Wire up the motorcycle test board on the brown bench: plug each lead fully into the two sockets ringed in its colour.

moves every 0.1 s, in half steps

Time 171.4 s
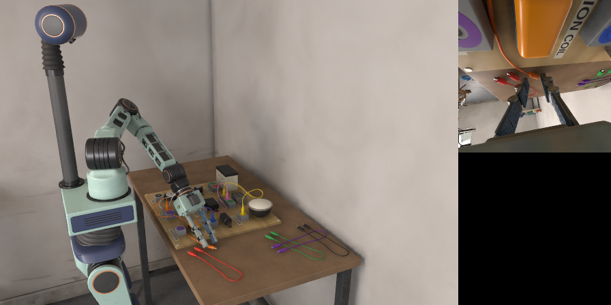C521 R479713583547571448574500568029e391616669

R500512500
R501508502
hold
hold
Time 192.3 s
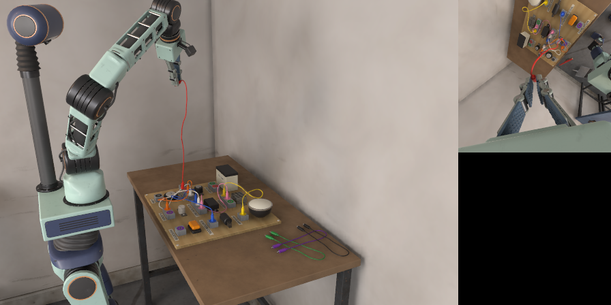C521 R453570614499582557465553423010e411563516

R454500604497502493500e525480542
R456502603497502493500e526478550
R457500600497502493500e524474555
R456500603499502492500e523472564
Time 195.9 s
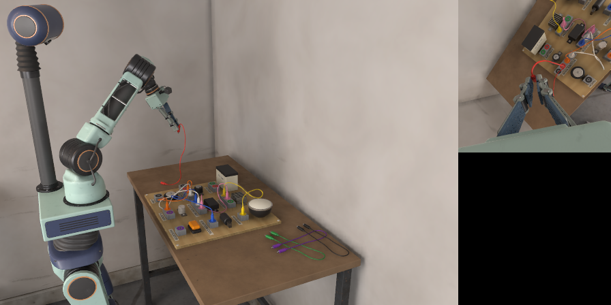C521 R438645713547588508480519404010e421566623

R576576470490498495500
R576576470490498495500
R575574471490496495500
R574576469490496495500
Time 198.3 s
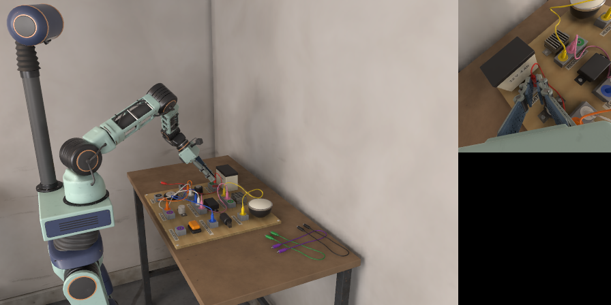C521 R477700698565576493490500401010e436593633

R499512498500500496500
R501510497
R500512500
R500516500
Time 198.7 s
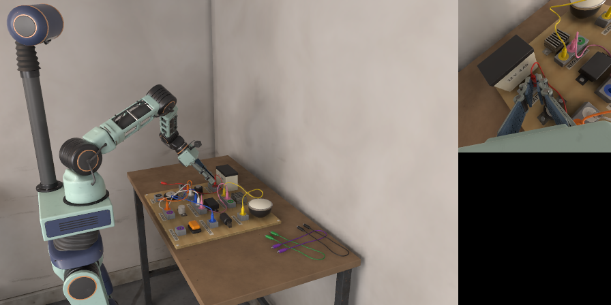C521 R476702697566575493490500401010e435595634

R500520500
R499520498
R499522498
hold
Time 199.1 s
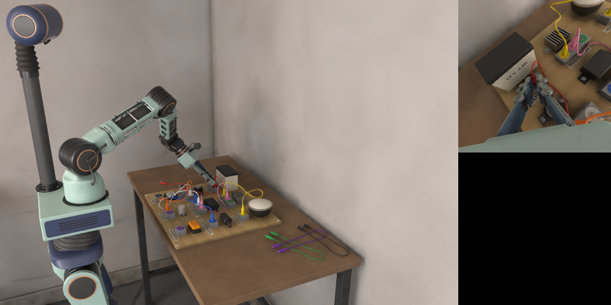C521 R476704698567574494490501401010e435597635

hold
R499514498
hold
R499512498
R499506498
R499498498
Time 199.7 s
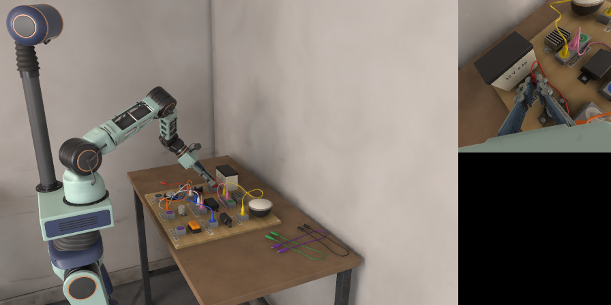C521 R477704698567574494490501401010e435597635

R499496498
hold
hold
R499496498500500500512
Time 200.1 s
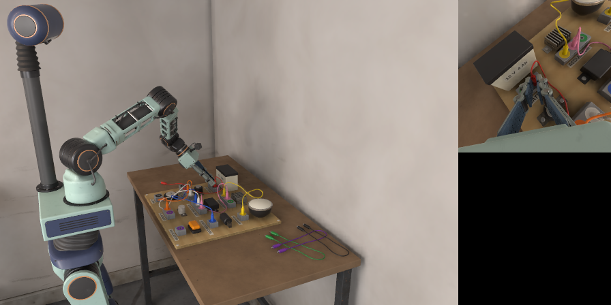C521 R477704698566575494490500400010e435596634

hold
hold
hold
R500498500
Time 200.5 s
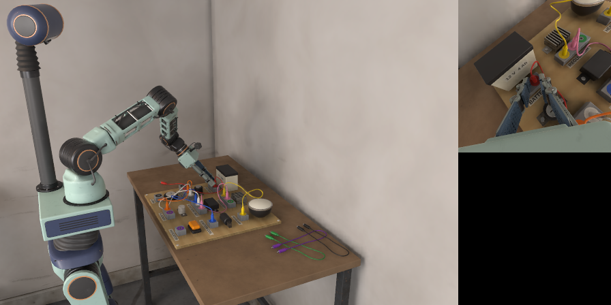C521 R476704697566575494490500400022e435596634

R496494500
R490474502
R486448501
R486424501500500504500
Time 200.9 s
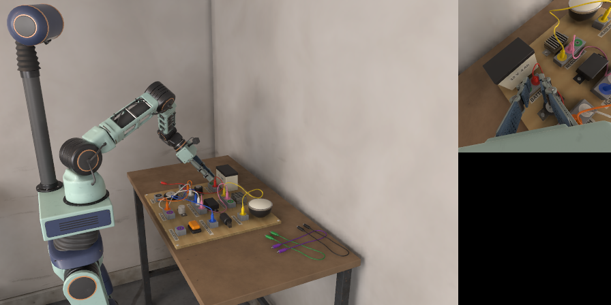C521 R474696698566575494490500400022e434592633

R487408501501500513500
R492410501502502521500
R494422502502502527500
R496442501501500530500
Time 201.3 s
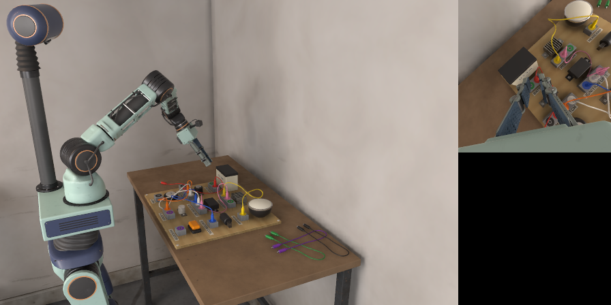C521 R472677698553585495490500401022e435580624

R496462500502500532500
R496480501503500531500
R498490501504500533500
R500496500503500531500
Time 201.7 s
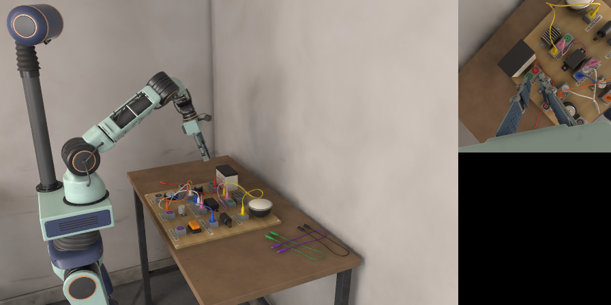C521 R471673698531595497490500400022e441580617

R503498501502500527500
R503500501502500521500
R502500499502500512500
hold
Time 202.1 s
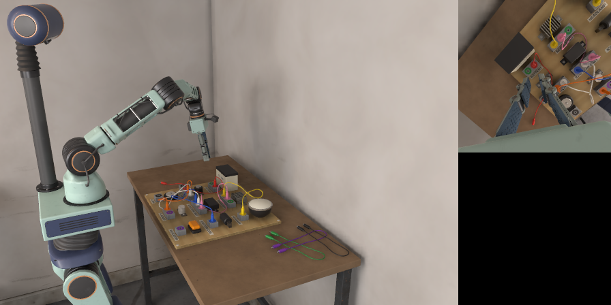C521 R472673698518598499490501400022e445584614

R500500500
hold
hold
hold
B503498500
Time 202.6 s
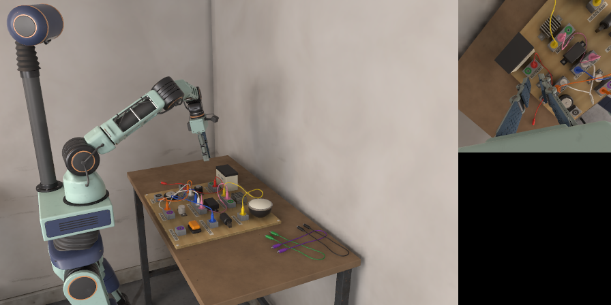C521 R472673698518598499490501400022e445584614

B512492500
B523485500
B534477500
R504502499499500503500 B542472500
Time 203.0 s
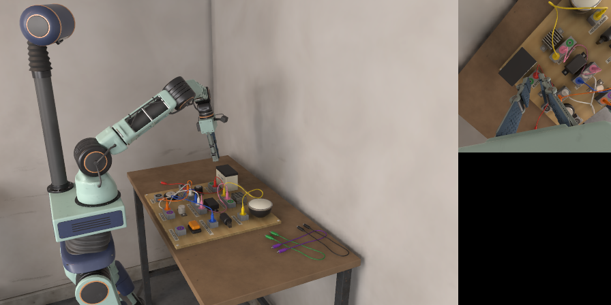C521 R485673696519598499490500400022e455584613

B545470500
B546469500
B542471500
B535476500
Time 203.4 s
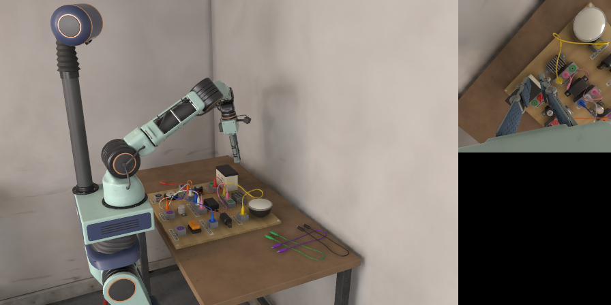C521 R509673692518598498490500400022e479584609

B525483500
R494498502 B514491500
hold
hold
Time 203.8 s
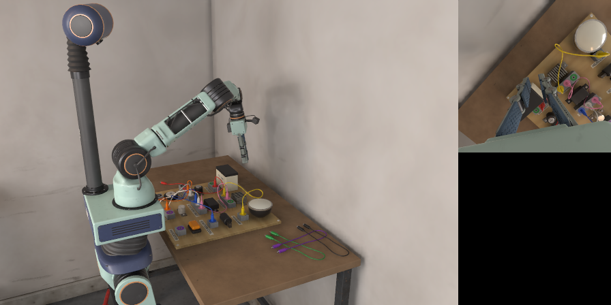C521 R514673691517598498490500400022e488584608

hold
hold
hold
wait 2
R500500500501500502500
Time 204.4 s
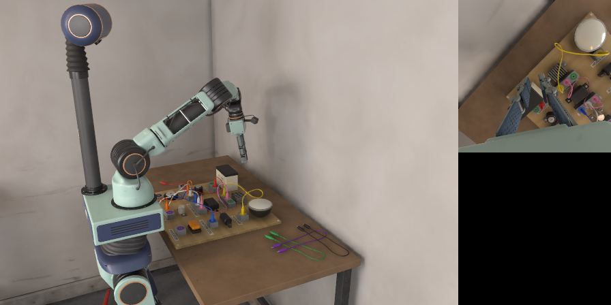C521 R514673691518598498490500400022e487584608

R496500501500504506500
R489500504501506513500
R474500510502508516500
R458498514502508516506
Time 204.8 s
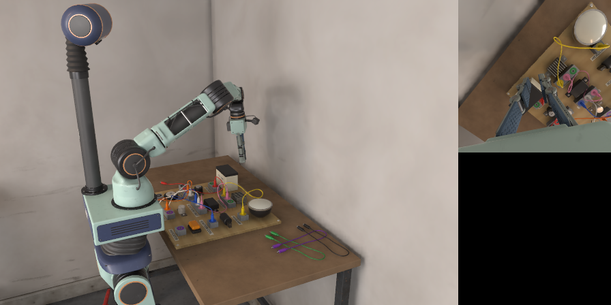C521 R511673692509600499486500401022e488586608

R439498519503508518500
R426500525503510518500
R424500525503510518500
R422500526505508517500
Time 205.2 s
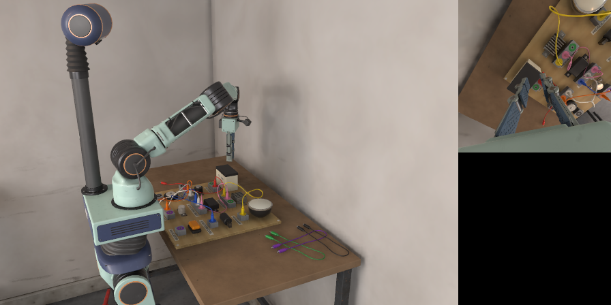C521 R497673697496600501479500402028e487588611

R420498527505508517500
R422498526505508517500
R422500526505508519500
R420500525505510519500
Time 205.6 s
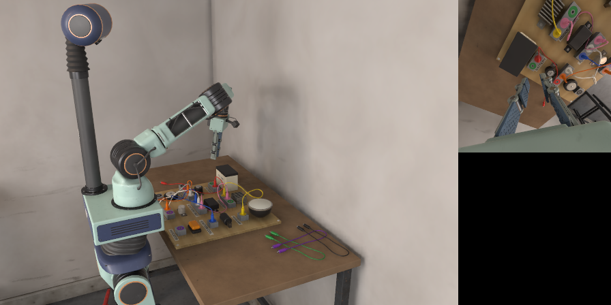C521 R479673703483598505473500404028e487589613

R421500524505510519500
R420500525505508519500
R422500526507508517500
R424500525507510517500
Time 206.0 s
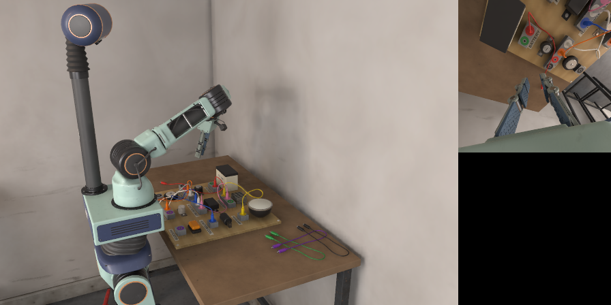C521 R462673708471595511467500406028e486591615

R424500525507510519500
R420504525507508519500
R420514525507508517500
R421526524508508516500
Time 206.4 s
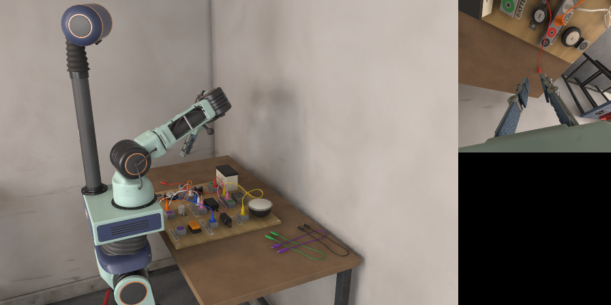C521 R445674714460590517460500408028e486594617

R423546523509510518500
R425562523509510518500e503540518
R431574522509510518500e503548518
R441578519509510518500
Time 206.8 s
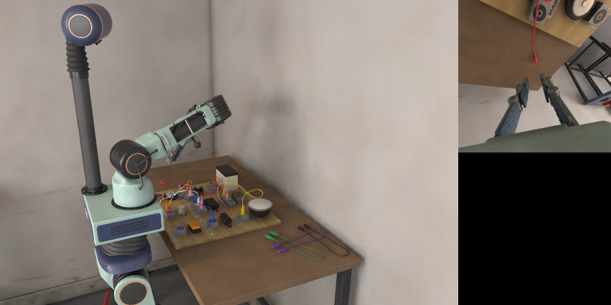C521 R428687719450583526454500411028e487603621

R458576512508510516500
R471572507510508515500
R486562503510508513500
R496548501509508512500
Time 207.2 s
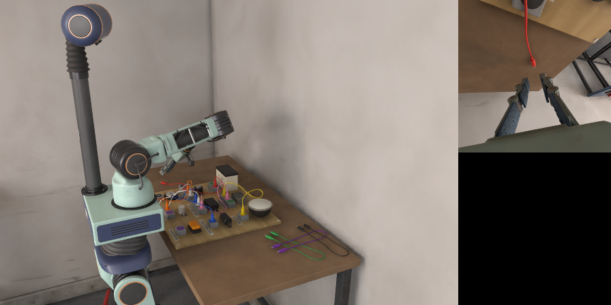C521 R421702721443575535448500414028e490617621

R500532500505506509500
R500520500
R502508499
R502502499502500499500
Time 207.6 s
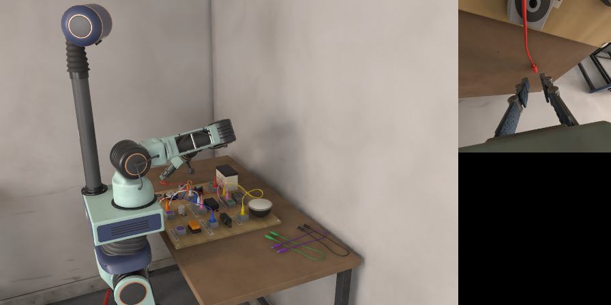C521 R421707721441571538446500416028e491622620

hold
R500500500
hold
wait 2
R498500501
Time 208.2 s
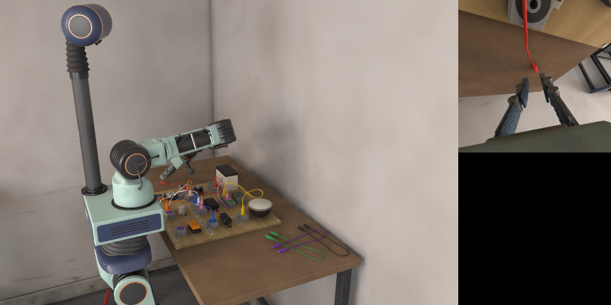C521 R421707721441571538446501416028e492622619

hold
hold
hold
R499506498498500501493
R498514494
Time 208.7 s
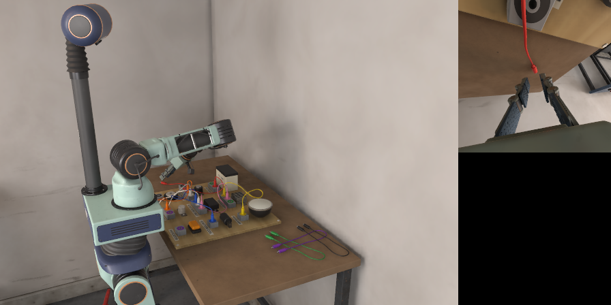C521 R421708721441571538446500416024e491623620

R498522494
R498526494
R499524496
R499518498
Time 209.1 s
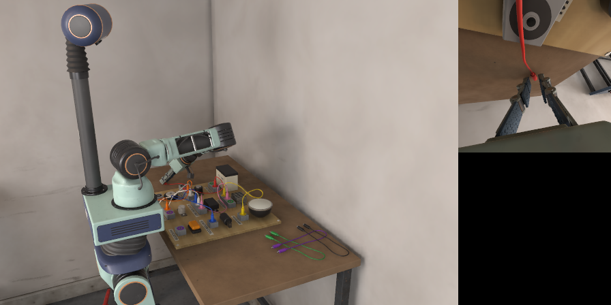C521 R420713720441571538446500416021e491626620

R500514500
hold
R500504500
R500502500501500502479
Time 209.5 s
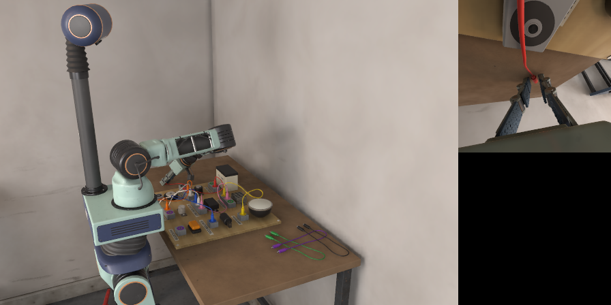C521 R420714720441571538446500416021e491627620

hold
R500500500500500500500
R498500501
hold
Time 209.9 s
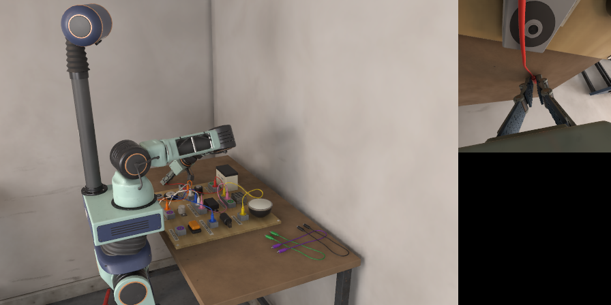C521 R420714720441571538446500416010e491628620

hold
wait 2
R500488500
R500472500497500497500e494462507
R502446499493498488500
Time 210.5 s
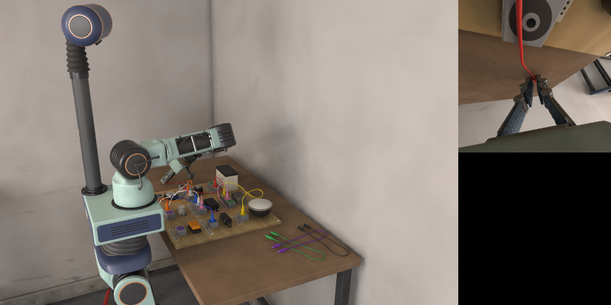C521 R420712720441572538446500416010e491624620

R501426497487496477500
R505414492483494472500
R513412484479494469500
R523418476479494467500
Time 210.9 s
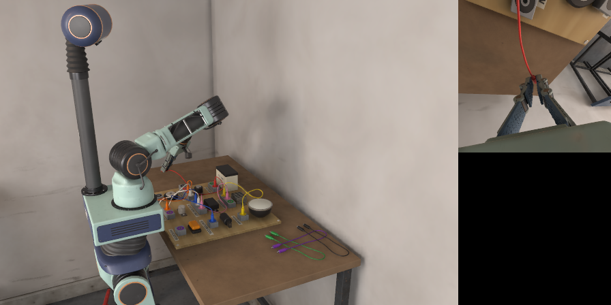C521 R421696719453584529448500414010e482600624

R525428471481494467500
R527446470481494467500
R529464469481494467500e442438512
R529484469480494465500e444454515
